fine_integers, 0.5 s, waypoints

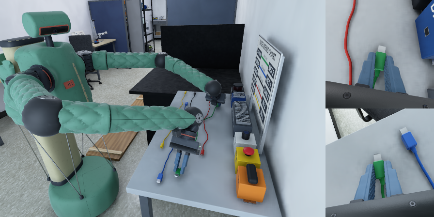R 870 -387 29, -14 -62 -78, -98 22 0, 16. L 1001 227 24, 16 64 -75, 97 -25 0, 16. Base. Camera 978 -941 586, -25 85 -46, 97 26 -4
86972,-38732,2880,15903,-19905,5619,1590,100068,22741,2378,-20469,-15927,-7679,1597,0,0,0

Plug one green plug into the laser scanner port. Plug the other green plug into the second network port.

91053,-24372,5232,21051,-15752,7483,0,100507,28136,5117,-23828,-12247,-8857,39,-2,-1,-8
